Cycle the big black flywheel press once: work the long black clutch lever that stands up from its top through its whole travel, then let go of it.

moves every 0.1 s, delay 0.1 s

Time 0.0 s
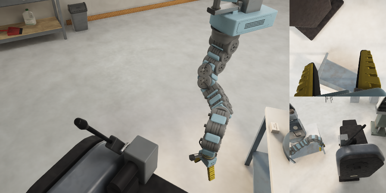C540 R578784438500600500455500589092e602727489

hold
R499491500498499502500
R498479500496498504500
R498466500493498508500
R497455500492497511500
R498448501491496511500
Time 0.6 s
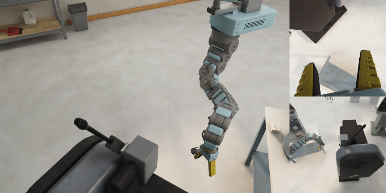C540 R577772438492599491452504588092e610723490

R496446501491496512500e535482499
R497446502491496513500e533485496
R497445500491496513500e529485497
R496446500491496513500e525482499
R496445500491496513500e523481500
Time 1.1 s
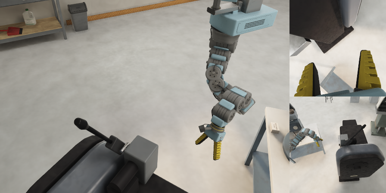C540 R575740439471591470443509582092e630711490

R497444501490496513500e522481500
R496445501490497513500e520480502
R496445500490497513500e518478503
R496444500490496513500e516476504
R496445500490496513500
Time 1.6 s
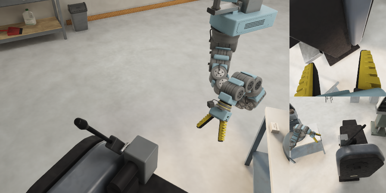C540 R573709440455575451435510575092e640698491

R496444500490497513500
R496444500490497513500
R496444500490496513500
R496443501489496513500
R496443501489496512500
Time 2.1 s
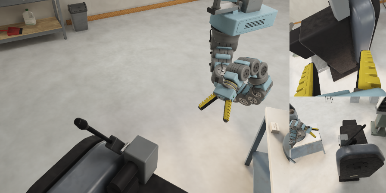C540 R571678440445553435427508568092e645686493

R496445501489496512500
R496443500489497513500e499485499
R497443500489497513500e496485497
R497443500489496513500e494485498
R497448501490496512500
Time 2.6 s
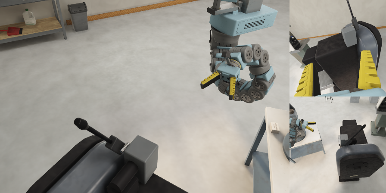C540 R569651441442529424422505562092e644677494

R498454501491497511500
R498464500493498509500
R499475500495498506500
R499486500496498503500
hold
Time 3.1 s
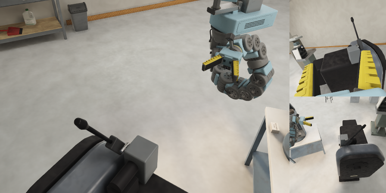C540 R568632441443511419418500558092e640671494

hold
hold
B503500500
B510500500
R500499500 B520500500
B531500500
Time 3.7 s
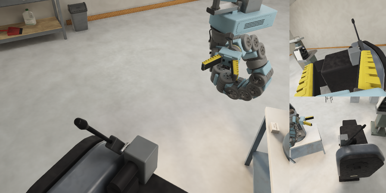C540 R567631441443510418418501557092e638671493

B540501500
B547501501
B554500501
B560500500
B564501500
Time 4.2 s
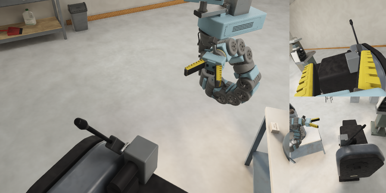C540 R547631430443510418418501557092e618671483

B566501501
B567500501
B566500500
B564501500
B560501501
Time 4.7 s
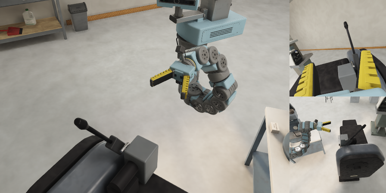C540 R515631413443509418418500557092e586671466

B555500501
B548500500
B541501500
B532500500
B523500500
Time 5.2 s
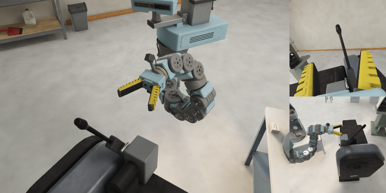C540 R488631398444509418418501557092e557671451

B513501500
hold
hold
hold
hold
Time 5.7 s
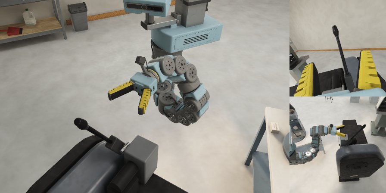C540 R484631396444510418418501557092e555671449

hold
R493502493501500499500
R485504486502499499500
R477506478504499498500
R474508471505499497494
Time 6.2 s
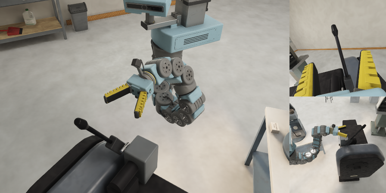C540 R480632392444512418417500556092e550672447

R472508468504498497500
R474509467504498497476
R476510466505498497500
R477509465505497497466
R479508467504497497500
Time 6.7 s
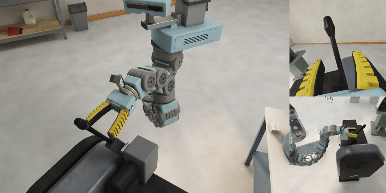C540 R465637374446523419417499556064e523675439

R480507470503498497462
R483506474503498498500
R486506479502498499467
R490503485
R492503488500499499500
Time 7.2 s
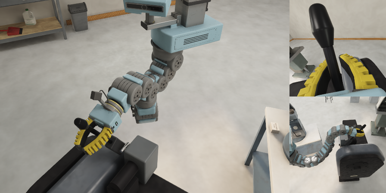C540 R456641359448530420416499554002e501672435

R493504489501499498500
R493507489503499498500
R490514484506500496500
R489520481509500494500
R489525481512500493500
